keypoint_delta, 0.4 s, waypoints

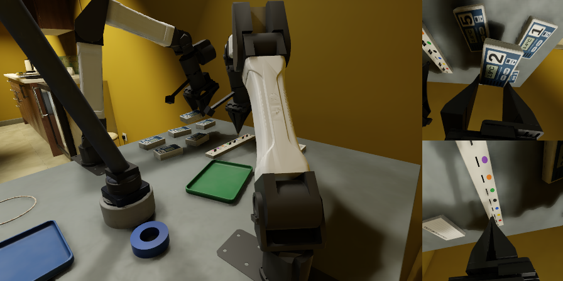R 83 239 705, 20 95 23, -70 -3 72, 0. L -54 198 803, 30 91 30, -63 -5 78, 50. Camera 1094, -1 36 93, 100 4 0

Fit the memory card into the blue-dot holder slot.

R501513502501498505500498504 L500500500507500493494499509
